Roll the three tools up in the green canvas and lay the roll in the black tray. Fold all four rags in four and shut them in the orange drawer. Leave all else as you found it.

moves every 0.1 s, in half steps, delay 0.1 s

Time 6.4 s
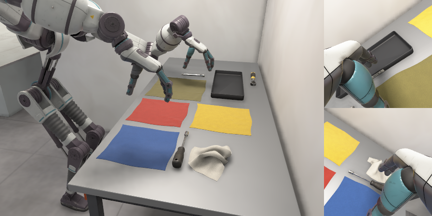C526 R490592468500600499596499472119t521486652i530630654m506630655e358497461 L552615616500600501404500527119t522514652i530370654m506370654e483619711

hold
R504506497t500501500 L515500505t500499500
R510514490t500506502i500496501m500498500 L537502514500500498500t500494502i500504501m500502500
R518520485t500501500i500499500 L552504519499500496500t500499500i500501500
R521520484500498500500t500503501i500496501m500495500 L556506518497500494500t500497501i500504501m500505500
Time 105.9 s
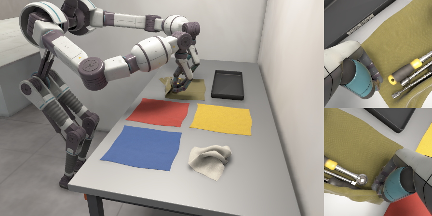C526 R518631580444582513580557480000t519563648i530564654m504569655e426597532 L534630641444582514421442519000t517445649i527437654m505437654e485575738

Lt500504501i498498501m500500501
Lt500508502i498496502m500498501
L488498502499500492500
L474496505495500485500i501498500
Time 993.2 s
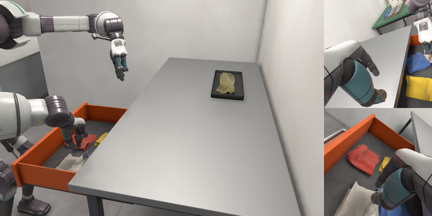C526 R414658479500600500524500597005t521540653i524576655m509554593e319579396 L453604546507598484462517591023t521472653i523412655m509446593e398566684

R503536508e509516506
R505528505e507514507
R503526504e505512505
R506516501
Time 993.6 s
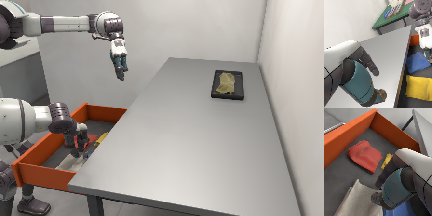C526 R415665481500600500524500597005t521540653i524576655m509554593e321581397 L453604546507598484462517591023t521472653i523412655m509446593e398567684

R506512499500500498500
R511506496
R513504496500500498500
R515502495500500498500
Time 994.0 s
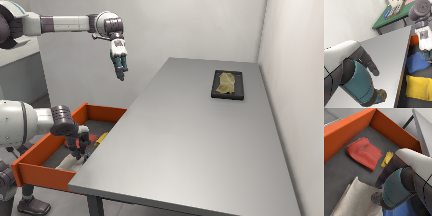C526 R417667480501600500524500597005t521540653i524576655m509554593e322583398 L453604546507598484462517591023t521472653i523412655m509446593e398566684

R517502495499500496500
R517504495
R516506497
R514506497500500498500
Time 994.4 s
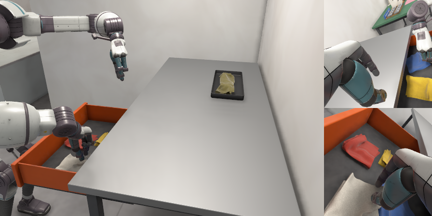C526 R420667479502600499524500597005t521540653i524576655m509554593e323584399 L453604546507598484462517591023t521472653i523412655m509446593e398566684

R514506497499500496500
R511508496
R511510496499500496500
R509512496
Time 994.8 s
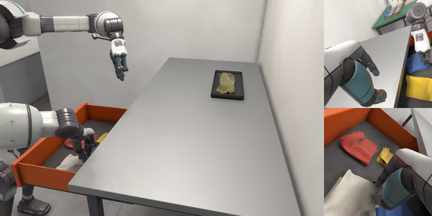C526 R423669479504600499524500597005t521540653i524576655m509554593e325585400 L453604546507598484462517591023t521472653i523412655m509446593e398566684

R509512496
R508510497500500498500
R504508497
R502508498498500498500
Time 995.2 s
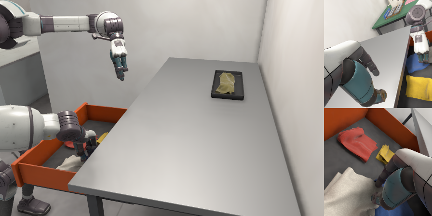C526 R425671478506600499524500597005t521540653i524576655m509554593e325586400 L453604546507598484462517591023t521472653i523412655m509446593e398566684

hold
R500504500500500498500
hold
R500500500i500501501
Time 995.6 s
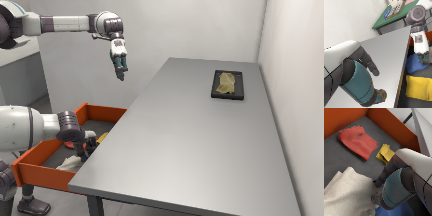C526 R425672478507600498524500597005t521540653i524576655m509554593e325586400 L453604546507598484462518591023t521472653i523412655m509446593e398566684

R500496500
R500486500e502490498
R500474500e501482496
R500466500
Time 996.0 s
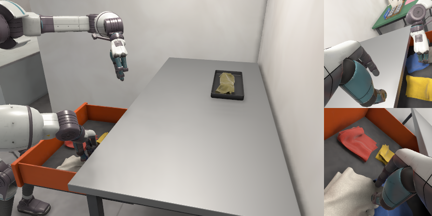C526 R425670478507600498524500597005t521540653i524577656m509554593e325585400 L453604546507598484462517591023t521472653i523412655m509446593e398566684

R500462498i500500499
R498462498
R498460498498500502500
R496458499
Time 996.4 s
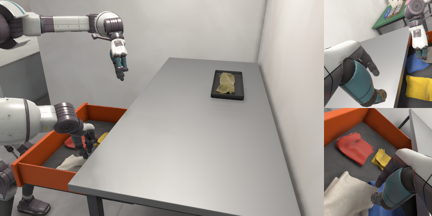C526 R425662477507600498524500597005t521540653i524577655m509554593e324582399 L453604546507598484462517591023t521472653i523412655m509446593e398566684

R493454495498500502500
R489452494498500502500e492472491
R486448492499500504500
R484444491
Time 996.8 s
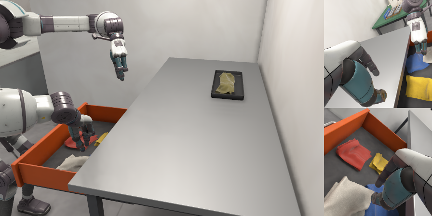C526 R423652476505600497524502597005t521540653i524577655m509554593e323578397 L453604546507598484462517591023t521472653i523412655m509446593e398566684

R482440491498500502500
R478438490496500503500
R475436488
R474432489499500504500e477468488
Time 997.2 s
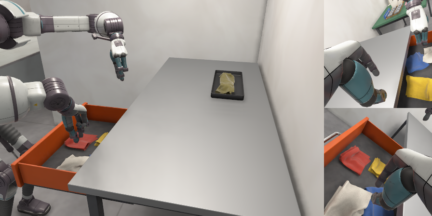C526 R419640474504600495524504597005t521540653i524577655m509554593e319572395 L453604546507598484462518591023t521472653i523412655m509446593e398566684

R473428487499500504500e477464488
R480442489
R489470494
hold
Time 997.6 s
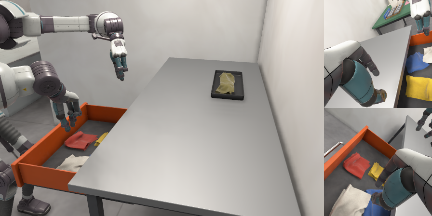C526 R414627472503600494524505597005t521540653i524577655m509554593e314566393 L453604546507598484462518591023t521472653i523412655m509446593e398567684

hold
hold
hold
hold
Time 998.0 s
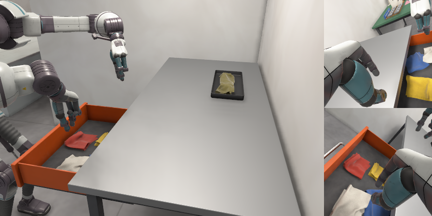C526 R414627472502600494524505597005t521540653i524577655m509554593e314566393 L453604546507598484462517591023t521472653i523412655m509446593e398567684

R500502500 L500502500
Re502492502 Le498490500
Re503486504 Le496484501
R500500500e501482504 L500500500e496480501
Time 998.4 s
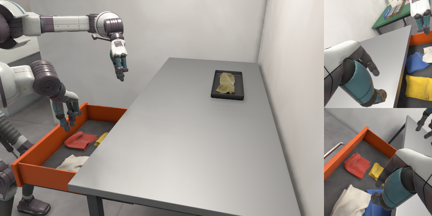C526 R414627472502600494524505597005t521540653i524577655m509554593e314566393 L453604546507598484462517591023t521472653i523412655m509446593e398566684

Re501482504 Le496482499
R498504500e501478506 Le494478499
Re501472506 L500502500e493472497
R500504500e501470508 L500504500e491472498
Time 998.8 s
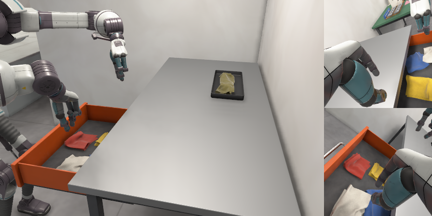C526 R414627472502600494524505597005t521540653i524577655m509554593e314561393 L453604546507598484462518591023t521472653i523412655m509446593e397562684

Re501468508 Le491470496
R500500500500500500500e502464510 Le491464496
R498504500e502466510 Le491466496
Re500470510 Le491468494
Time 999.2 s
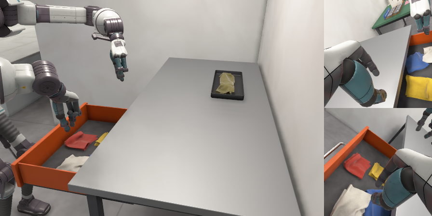C526 R414627472502600494524505597005t521540653i524577655m509554593e314555395 L453605546507598484462517591023t521472653i523412655m509446593e396555683

Re500468512 Le489468494
R500500500e501466514 Le488464492
R500498502e501464516 Le488462490
R498500500e499464516 L500502500e488462488
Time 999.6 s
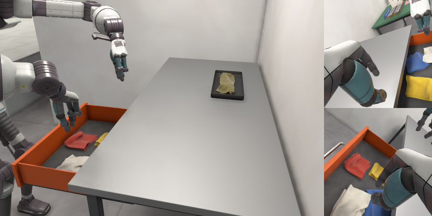C526 R414627472502600494524505597005t521540653i524577655m509554593e314548398 L453605546507598484462517591023t521472653i523412655m509446593e394548682

Re499468516 L500500500e488466490
R500498500e499474514 L500498500e488472492
Re498482511 Le491482494
R502496500 L500496500
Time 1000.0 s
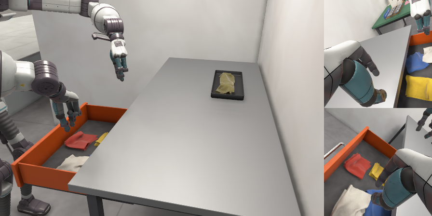C526 R414627472502600494524505597005t521540653i524577655m509554593e314541401 L453605546507598484462517591023t521472653i523412655m509446593e391541680

hold
hold
hold
hold
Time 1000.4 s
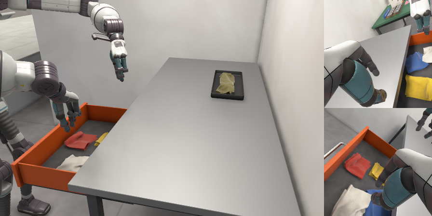C526 R414627472502600494524505597005t521540653i524577655m509554593e314540402 L453605546507598484462517591023t521472653i523412655m509446593e390540679

hold
hold
R500498500t500499501i500502501
Rt500489503i500512503m499501512
Rt500473503i500526503m498511535
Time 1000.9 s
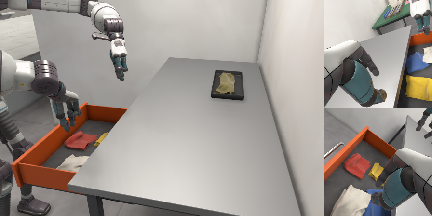C526 R414627472502600494524505597007t521539654i524578655m509554593e314540402 L453604546507598484462517591023t521472653i523412655m509446593e390540679

Rt500457499i503536501m497544555
Rt501463497i505538496m498570546
Rt500474496i506526495m499561523
Rt500487497m500530505
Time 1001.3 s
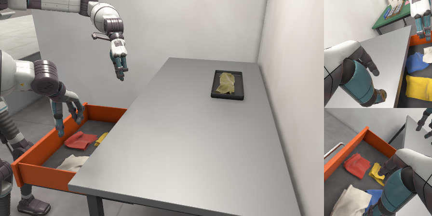C526 R414627472502600494524505597099t522495654i527620656m505609654e314540402 L453604546507598484462517591023t521472653i523412655m509446593e390540679

Rm500512499
hold
Rt500502501i500503499m500501499
R495498507504508497500t500502501
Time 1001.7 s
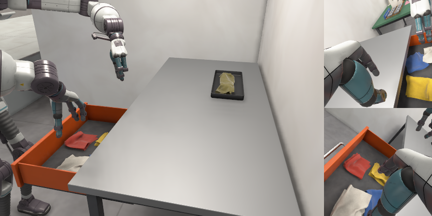C526 R414627472502600494524505597119t521487652i530624655m505629654e314540402 L453604546507598484462517591023t521472653i523412655m509446593e390540679

R487498517507518495500t500504501m500499500
R480498522511522492500i500501499m500497500
R476498523511524492500t500506502i500502500m500498501
R478498522511524492500t500500501i500505498m500499500
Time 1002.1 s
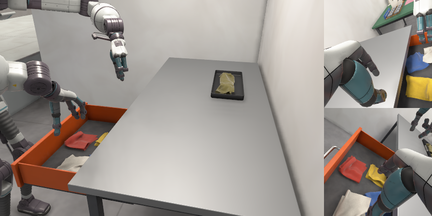C526 R411627476505600499535499594113t521490653i530622656m505627654e309540400 L453604546507598484462517591023t521472653i523412655m509446593e390540679

R478500522511524492500t500502500i500502499m500497500e457494488
R478500522512524490500t500502500i500497500m500496500e457494488
R476500523512524490500i500495500m500495500e457494488
R473504521513524492500i500496500m500495500
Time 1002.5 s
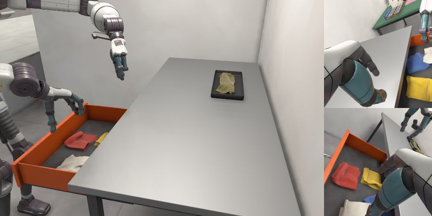C526 R407626480512599505551489585108t521494654i530622655m505623655e301539397 L454604546507598484462518591023t521472653i523412655m509446593e390539679

R476498523513524492500t500501500i500497500m500495500
R476498523513524492500t500503500i500496500m500495500
R474502523511524492500t500504500m500495500
R473502521511524492500t500506500i500496500m500495500
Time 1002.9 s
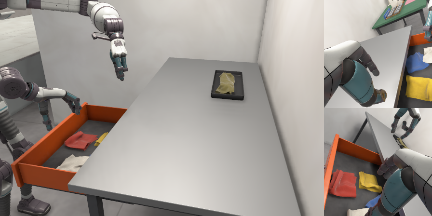C526 R402627485519598511564479574099t521497654i529617655m506617654e293539395 L453604546507598484462517591023t521472653i523412655m509446593e390539679

R474500523513524492500t500503499i500496500m500495500
R474500523512524490500t500504499i500496500m500495500
R473500521510524490500i500496500m500495500e450544503 L500500500
R473502519511524492500t500505500i500496500m500495500e454540504
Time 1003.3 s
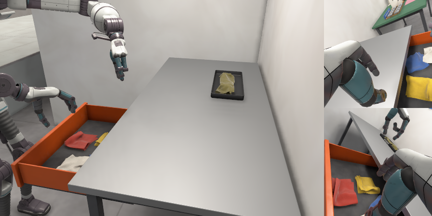C526 R397627490527595515574470560088t521503653i529612655m506610654e284546394 L453604546507598484462517591023t521472653i523412655m509446593e390539679

R475500519511524492500t500506500i500496500m500496500e454542506
R473504521511524492500t500506500i500496500m500495500e455546508
R473500521510524490500t500505500i500496500m500496500e457546510
R473502521508524488500t500505500i500496500m500496500e455548512
